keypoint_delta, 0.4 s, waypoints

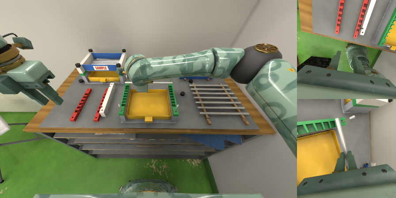R -25 333 388, 0 77 64, 1 -64 77, 11. L -300 236 191, 0 100 1, 100 0 0, 36. Base. Head 0 50. Camera 456, 0 77 64, 100 0 0

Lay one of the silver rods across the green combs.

R500523500500497504500503497 L500500500 B500500500
